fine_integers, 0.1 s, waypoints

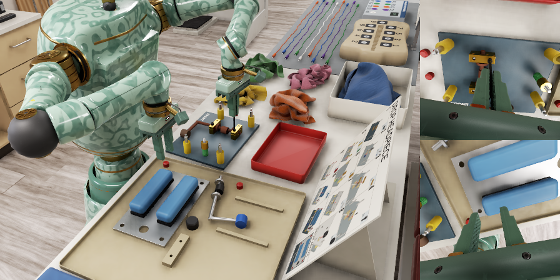R 382 -215 131, 1 1 -100, -6 -100 -1, 30. L 459 60 113, -1 1 -100, -20 -98 -1, 4. Base. Camera 881 -894 737, -39 72 -57, 90 44 -6
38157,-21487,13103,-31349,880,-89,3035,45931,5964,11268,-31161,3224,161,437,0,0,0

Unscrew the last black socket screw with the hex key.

38226,-21464,13114,-31350,879,-89,3035,45906,6001,11225,-30192,-8164,102,11,14,-6,0
